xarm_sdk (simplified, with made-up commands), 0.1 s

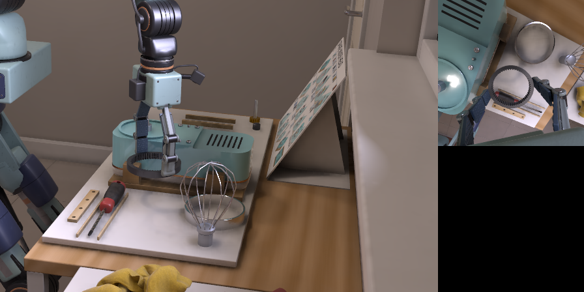R 443 -229 838, 0 1 -100, 61 -79 0, 107. Base. Camera 685 -1514 1366, -8 93 -35, 99 11 6
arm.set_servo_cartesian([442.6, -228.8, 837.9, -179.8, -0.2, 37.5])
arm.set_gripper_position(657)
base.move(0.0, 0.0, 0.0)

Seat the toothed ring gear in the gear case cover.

arm.set_servo_cartesian([435.2, -203.8, 880.9, -179.5, -0.1, 37.6])
arm.set_gripper_position(598)
